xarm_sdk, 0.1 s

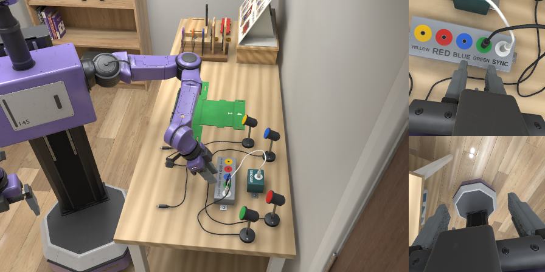R 521 -108 248, 0 0 -100, 0 -100 0, 94. L 482 464 72, 25 44 -86, 87 -49 0, 30. Base. Camera 1169 121 1013, -65 30 -70, 42 91 0
right.set_servo_cartesian([521.1, -107.6, 247.6, -180.0, 0.0, -0.1])
right.set_gripper_position(850)
left.set_servo_cartesian([482.5, 464.1, 71.6, 180.0, -30.5, 60.6])
left.set_gripper_position(275)
base.move(0.0, 0.0, 0.0)

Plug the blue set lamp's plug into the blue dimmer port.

right.set_servo_cartesian([520.9, -107.4, 247.7, -180.0, 0.0, -0.1])
left.set_servo_cartesian([445.8, 449.6, 79.7, 180.0, -17.9, 61.5])
